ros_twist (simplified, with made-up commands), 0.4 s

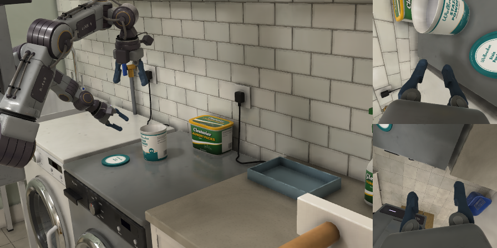R 413 -94 404, 3 10 -99, 59 -80 -7, 72. L 568 349 137, 76 -12 -64, -62 12 -77, 30. Base. Camera -148 -1273 678, 50 81 -30, 84 -55 -6

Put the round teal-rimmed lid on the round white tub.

right_twist: {linear: {x: 0.000, y: 0.000, z: 0.000}, angular: {x: 0.00, y: 0.00, z: 0.00}}
right_gripper: {position: 0.072}
left_twist: {linear: {x: -0.094, y: -0.052, z: -0.087}, angular: {x: 0.02, y: 0.11, z: -0.69}}
left_gripper: {position: 0.030}
cmd_vel: {linear: {x: 0.000, y: 0.000}, angular: {z: 0.000}}
